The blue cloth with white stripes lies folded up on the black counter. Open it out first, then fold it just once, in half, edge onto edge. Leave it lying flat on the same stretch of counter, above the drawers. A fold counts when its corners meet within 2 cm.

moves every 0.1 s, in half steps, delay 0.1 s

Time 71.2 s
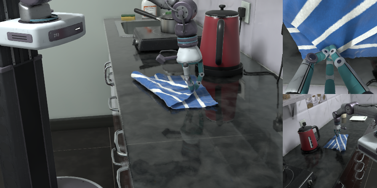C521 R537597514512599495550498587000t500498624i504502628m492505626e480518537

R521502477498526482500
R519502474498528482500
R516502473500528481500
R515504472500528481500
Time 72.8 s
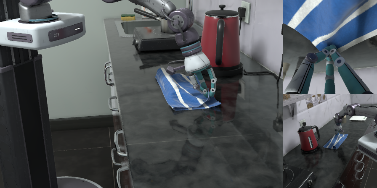C521 R546599502533593485578482560000t500498624i504502628m492505626e479522533

hold
hold
R501500490503512493500
R503502482504524488500
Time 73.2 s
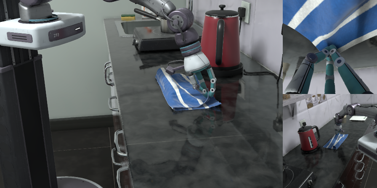C521 R546598502533593484579482559000t500498624i504502628m492505626e479522533

R504502476506528487500
R503502479506526487500
R501502487504516491500
hold
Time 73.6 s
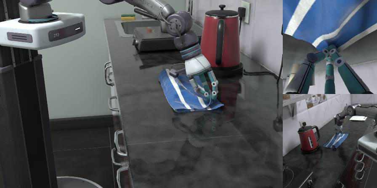C521 R547599498538590481586472543000t500498624i504502628m492505626e478523532

R496498498
hold
hold
R497498492504512495500
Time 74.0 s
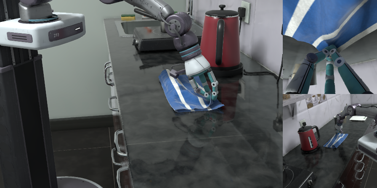C521 R547599498539590481586472542000t500498624i504502628m492505626e478523532

R497496483506522491500
R495496477508526490500
R497496476508526490500
R498498478508526490500
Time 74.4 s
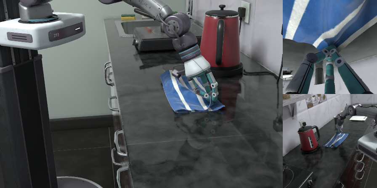C521 R547599494541589479590466527000t500498624i504502628m492505626e478523531

R497496481508524490500
R497496488505514492500
R496498493
hold
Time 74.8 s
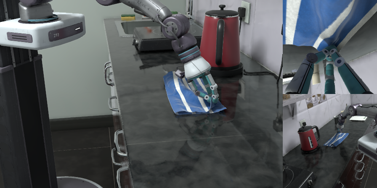C521 R547599491543587477590460514000t500498624i504502628m492505626e477524529

R497498499500500500500
hold
R497498499
R497502492499498498500
R498504485495498496500
R497506483494496494500
